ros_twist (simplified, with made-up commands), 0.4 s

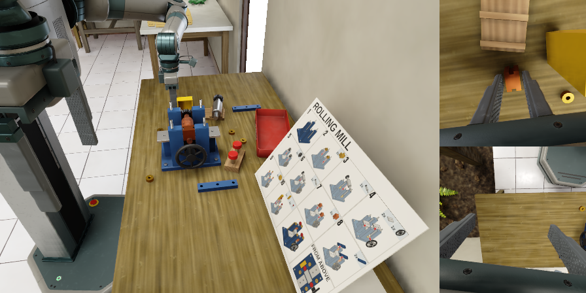R 368 -477 1139, 0 0 -100, 0 100 0, 128. L 398 194 834, 0 0 -100, 17 -99 0, 34. Base. Camera 593 -789 1424, -1 79 -62, 100 2 0

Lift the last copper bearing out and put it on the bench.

right_twist: {linear: {x: 0.000, y: 0.000, z: 0.000}, angular: {x: 0.00, y: 0.00, z: 0.00}}
right_gripper: {position: 0.128}
left_twist: {linear: {x: 0.001, y: -0.007, z: 0.143}, angular: {x: 0.00, y: 0.00, z: 0.00}}
left_gripper: {position: 0.034}
cmd_vel: {linear: {x: 0.000, y: 0.000}, angular: {z: 0.000}}
